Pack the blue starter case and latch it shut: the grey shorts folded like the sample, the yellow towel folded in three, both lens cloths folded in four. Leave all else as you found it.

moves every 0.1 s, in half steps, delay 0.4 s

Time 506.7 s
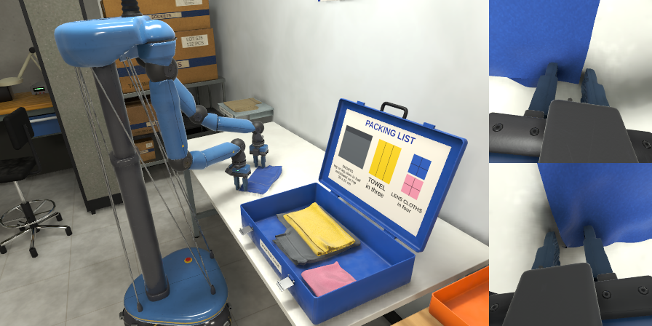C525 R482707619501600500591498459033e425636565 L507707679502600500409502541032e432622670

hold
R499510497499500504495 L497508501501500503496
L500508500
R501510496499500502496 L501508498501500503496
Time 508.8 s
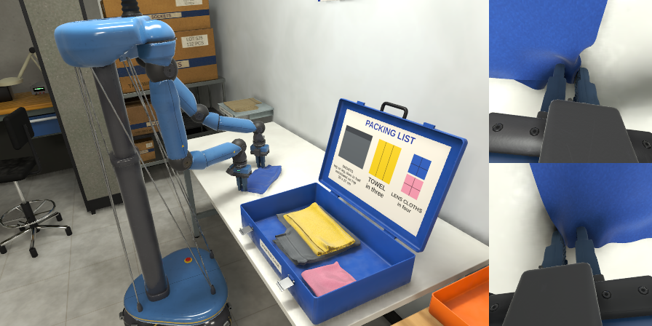C525 R483707619501600500591499459016e425636565 L509707679501600500409501541016e434621670

R504510495 L503510499
R504512495 L503510497
R505512493 L503510497
R505512493 L503510499499500502505
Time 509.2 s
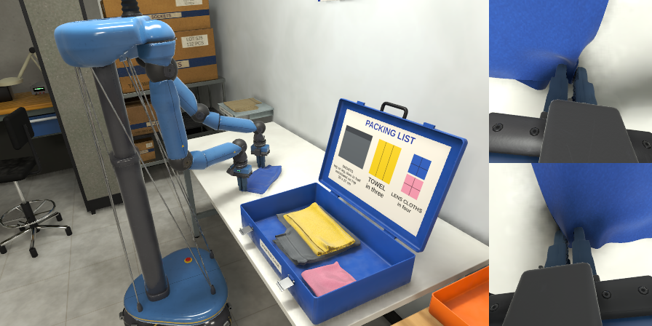C525 R484707619501600500591499459010e425636565 L509707679502600500409502541011e435620670

R504512495 L503510499
L501510498501500503505
hold
L500510500499500502505
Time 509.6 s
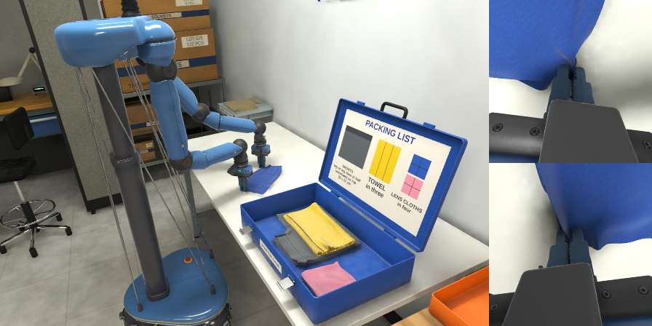C525 R485707618501600501591499459007e425636565 L510707678502600500409502541003e436619670

R502512494
L500508500
R501506496 L500504500
R501502496 L500498500
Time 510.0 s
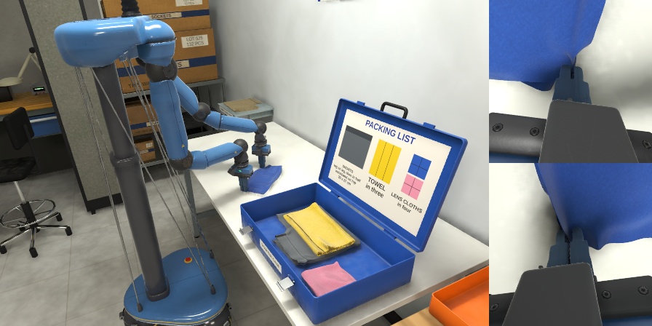C525 R485707618501600501591499459007e426636566 L511707678501600500409501541002e437619670

R501496496 L501490498
R502486494 L503482497
R505478493497500501495 L508476496
R509470493 L510470495
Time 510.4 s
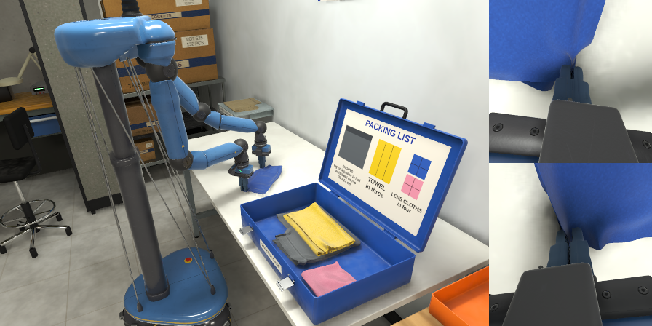C525 R485707618501600501591499459006e426636566 L511707678501600500409501541002e436619670

R513468494500500500500 L513468494
R515470493 L514470492
R515474495 L513474494
R510482497 L510480495
